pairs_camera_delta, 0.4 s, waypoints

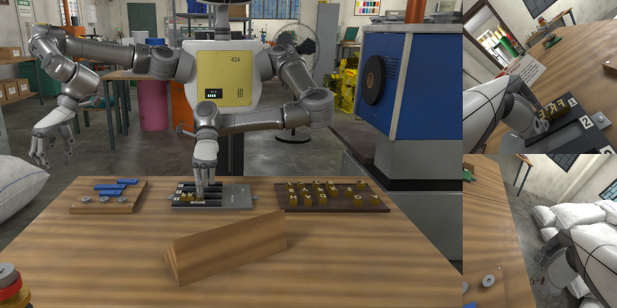R -477 20 955, 0 94 34, -69 25 -68, 29, tips 15 28 134, 25 73 135, 7 73 135, -11 44 72. L -87 107 986, -2 98 20, -5 -20 98, 9, tips 16 -33 134, 16 -68 135, 7 -48 68, -11 -47 60. Base. Camera 478, 0 -94 -34

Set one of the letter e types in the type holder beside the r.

R: position x=+0 y=+0 z=+0 grip=-1 thumb thumb_x=-1 thumb_y=+0 thumb_z=+0 index index_x=+0 index_y=+0 index_z=+0 middle middle_x=+0 middle_y=+0 middle_z=+0 ring ring_x=+0 ring_y=+0 ring_z=+0 | L: position x=-4 y=+6 z=-1 rotation rx=+7.3 ry=+0.1 rz=-0.2 grip=-9 thumb thumb_x=+1 thumb_y=-15 thumb_z=-4 index index_x=+2 index_y=+14 index_z=-5 middle middle_x=+0 middle_y=+0 middle_z=+0 ring ring_x=+0 ring_y=+1 ring_z=+0 | base forward=+0 left=+0 turn_left=+0.0
